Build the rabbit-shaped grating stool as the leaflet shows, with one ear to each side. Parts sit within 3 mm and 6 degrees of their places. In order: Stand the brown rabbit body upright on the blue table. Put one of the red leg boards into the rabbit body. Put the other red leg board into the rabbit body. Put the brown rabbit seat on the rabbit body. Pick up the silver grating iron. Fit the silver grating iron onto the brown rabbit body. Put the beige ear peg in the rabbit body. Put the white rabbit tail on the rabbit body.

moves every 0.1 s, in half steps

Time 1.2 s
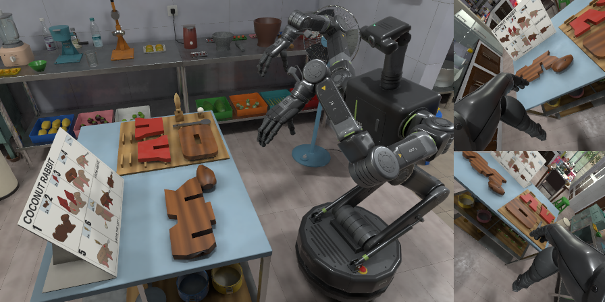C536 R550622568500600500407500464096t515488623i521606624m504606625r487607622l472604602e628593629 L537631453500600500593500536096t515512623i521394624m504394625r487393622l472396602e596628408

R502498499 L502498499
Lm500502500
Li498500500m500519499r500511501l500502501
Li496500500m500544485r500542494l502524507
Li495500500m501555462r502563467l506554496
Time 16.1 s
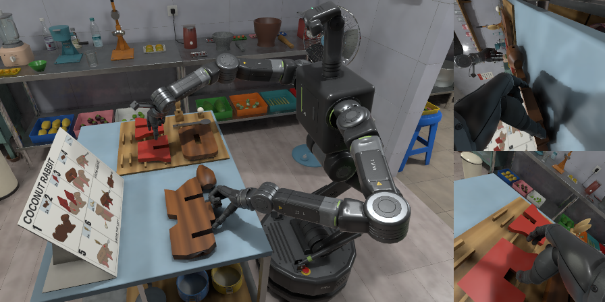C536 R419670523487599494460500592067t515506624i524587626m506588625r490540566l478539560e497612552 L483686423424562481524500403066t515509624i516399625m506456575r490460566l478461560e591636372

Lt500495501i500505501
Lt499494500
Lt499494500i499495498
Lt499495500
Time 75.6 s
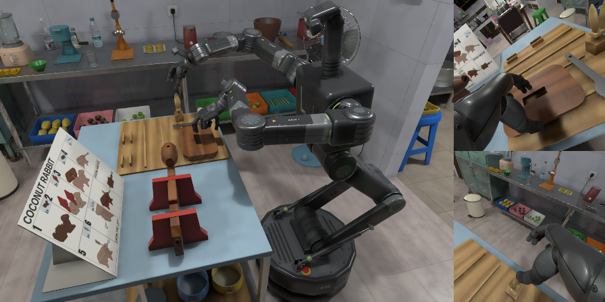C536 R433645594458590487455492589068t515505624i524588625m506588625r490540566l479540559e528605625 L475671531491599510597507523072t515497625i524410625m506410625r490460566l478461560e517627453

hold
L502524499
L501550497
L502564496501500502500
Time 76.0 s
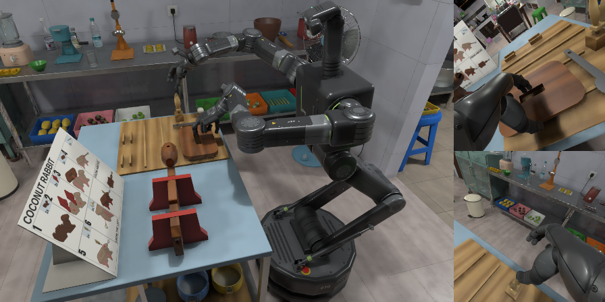C536 R433645594458590487455492589068t515505624i524588625m506588625r490540566l479540559e528605625 L475675531491599510597507523072t515497625i524410625m506410625r490460566l478461560e517630453

L502554496
L503534498
hold
hold
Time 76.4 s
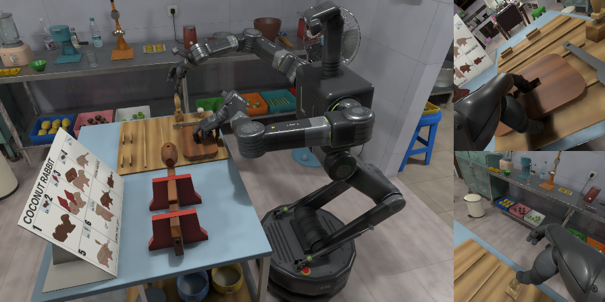C536 R433645594458590487455492589068t515505624i524588625m506588625r490540566l479540559e528605625 L475683531490599511597507523072t515497625i524410625m506410625r490460566l478461560e518634453

hold
Rt500507500i500495500m500494500 Lt500496500i500505500m500505500
Rt500512500i500489500m500489500
Rt500513500i500488500m500488500 L503496501t500496500i500505500m500505500
Rt500502500i500497500m500496500 Lt500496500i500505500m500505500
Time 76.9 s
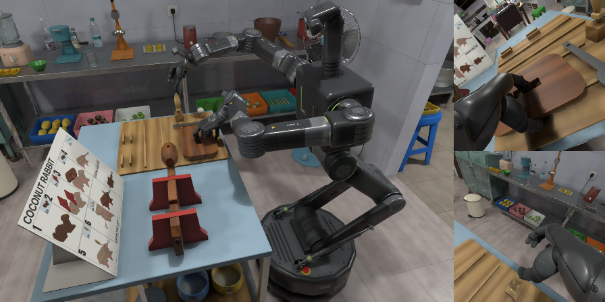C536 R433645594458590487455492589052t515513624i524580626m506580625r490540566l479540559e528605625 L475683531490599511597507523064t515493625i524414625m506414625r490460566l478461560e518634453

Rt501511499i499495499m500495499r500500499l500500499 Lt500496500i500505500m500505500
Rt500499500i500497500m500498500l500499500 L502498499i500501500m500501500
Rt500503500i500495500m500496500 Lt500492500i499504500m500504499
Rt500507499i500496500m500496499 Lt501474497i499513499m500512497r500499498l501499498
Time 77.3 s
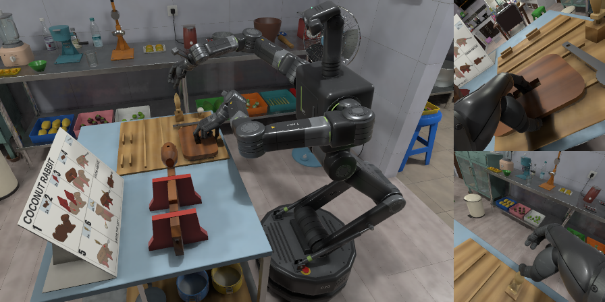C536 R433645594458590487455492589040t515519624i524574625m506574625r490540566l479539559e528605625 L475683531490599511597507523060t515491625i524417625m506417625r490460566l478461560e518634453

Rt502524495i499489498m500489497r500500498l500501498 Lt503458490i498521497m499520495r500500497
Rt500499500i500499500m500499500r500500501l500501500 Lt504455487i498523496m499522494r500500497l501500497
Rt499493501i500503500m500503501r500500501l500500501 Lt504454486i498525495m499524493r500500497l501500497
Lr500500497
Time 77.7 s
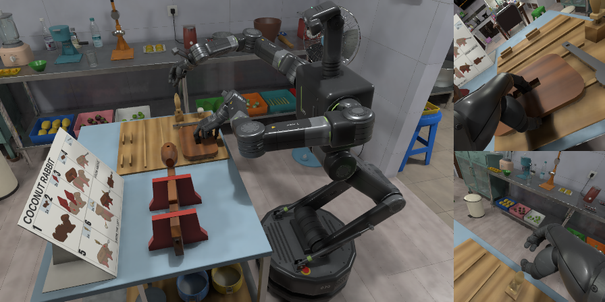C536 R433645594458590487455492589029t515526623i524570625m506570624r490540566l478539559e528605625 L475683531490599511597507523056t515489625i524418625m506418625r490460562l479461556e518634453

Rm500502501 L501480497r500500497l500500498
L501448497r500500497l500500498e496468500
L502410499e494446501
L502380499r500499497l500499498e495430503
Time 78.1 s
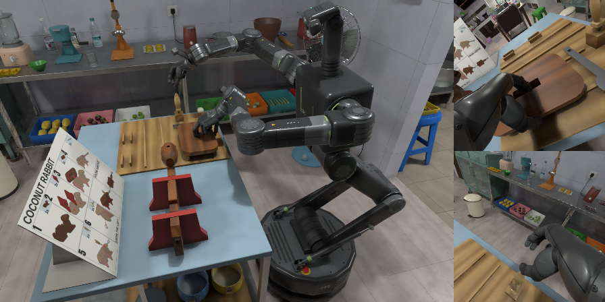C536 R433645594459590487455492589036t515521624i524572625m506572625r490540566l478539560e528605625 L475675531491599511597507523056t515489625i524418625m506418625r490460559l479460554e517629453

L503368498e499404503
L502364496e505380504
L502370487r500499499l500499498e513376494
L502374473e519392481
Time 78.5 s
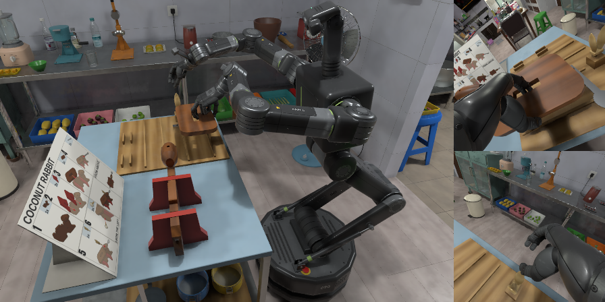C536 R433645594458590487455492589036t515521624i524572625m506572625r490540566l478539560e528605625 L475651530490599511597507523056t515489625i524418625m506418625r490459557l478459552e518609452

L502384450e517430459
L504402421500502500500r499499499e517458431
L503432396e517480413
L501454381e523490398
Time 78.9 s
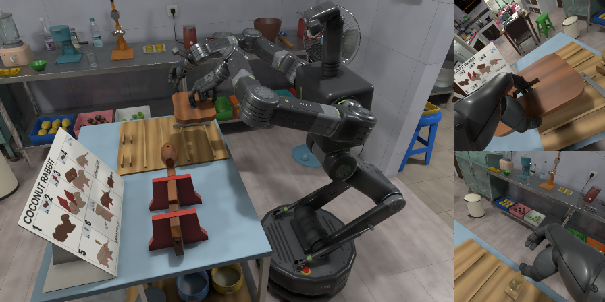C536 R433645594458590487455492589036t515521624i524572625m506572625r490540566l478539560e528605625 L475633517491599511597506522056t515489625i524418625m506418625r490458556l478459551e521599440

R514500489497500499500 L502478375e527506390
R534508475490500499500 L503492372e534514386
R555512455484502500500e515504514 L502494371499502503500e540516392
R574520441480502498500e518508515 L503496370498502501500e550518393
